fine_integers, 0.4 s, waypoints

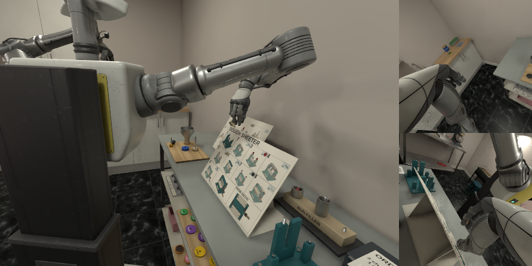R 312 -507 314, 0 -2 -100, -83 56 -1, 32, tips 15 26 134, 25 75 135, 7 74 135, -11 43 72. L 592 248 522, 0 0 -100, -100 0 0, 104, tips 9 10 133, 25 -112 135, 7 -113 135, -11 -113 131. Base. Camera -494 -376 491, 96 6 -29, 7 -100 4
31160,-50736,31436,14756,-27619,204,3198,1459,2645,13418,2512,7481,13523,697,7445,13547,-1083,4327,7153,59176,24808,52228,-22216,22209,44,10370,876,999,13306,2488,-11245,13485,650,-11258,13531,-1132,-11317,13131,0,0,0

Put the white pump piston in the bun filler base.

38791,-43577,30651,13387,-28428,39,3197,1453,2606,13418,2510,7486,13521,694,7450,13544,-1081,4327,7163,59162,24813,52230,-22226,22223,48,10370,876,999,13307,2488,-11245,13485,650,-11258,13531,-1132,-11317,13131,4,4,3
